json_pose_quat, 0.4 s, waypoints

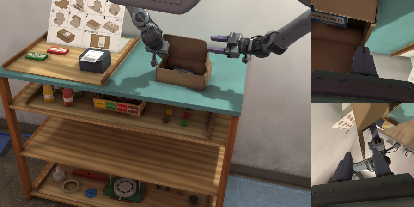R 398 -97 220, 7 98 -16, -79 -4 -61, 44. L 392 128 127, 72 4 -70, -7 100 -1, 2. Base. Camera -1023 -435 860, 77 32 -55, 40 -92 2
{"right": {"position": [0.398, -0.097, 0.220], "rotation": [0.593, -0.673, 0.357, 0.261], "gripper": 0.044}, "left": {"position": [0.392, 0.128, 0.127], "rotation": [0.390, -0.034, 0.920, 0.010], "gripper": 0.002}, "base": [0.000, 0.000, 0.000]}

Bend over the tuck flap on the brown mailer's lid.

{"right": {"position": [0.403, -0.062, 0.214], "rotation": [0.590, -0.674, 0.357, 0.266], "gripper": 0.000}, "left": {"position": [0.392, 0.129, 0.127], "rotation": [0.390, -0.034, 0.920, 0.008], "gripper": 0.000}}
